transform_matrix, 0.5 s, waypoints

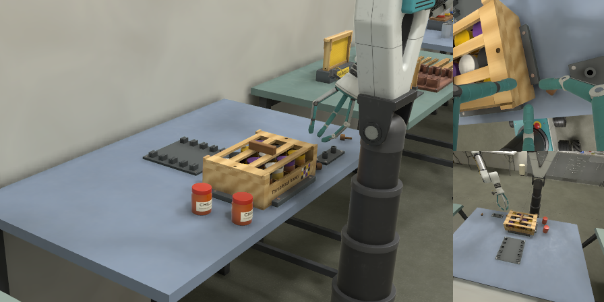R 310 -277 115, 35 35 -87, -61 -62 -50, 37, tips 0 -25 199, 20 12 199, -22 13 199. Base. Camera -561 1389 800, 55 -75 -37, -80 -60 3
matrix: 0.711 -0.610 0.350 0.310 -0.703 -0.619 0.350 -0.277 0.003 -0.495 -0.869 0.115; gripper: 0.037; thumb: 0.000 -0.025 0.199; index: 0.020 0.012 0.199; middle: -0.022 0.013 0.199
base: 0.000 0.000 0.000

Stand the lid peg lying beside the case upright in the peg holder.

matrix: 0.705 -0.615 0.352 0.309 -0.709 -0.613 0.349 -0.279 0.001 -0.496 -0.868 0.019; gripper: 0.038; thumb: 0.000 -0.026 0.199; index: 0.022 0.013 0.199
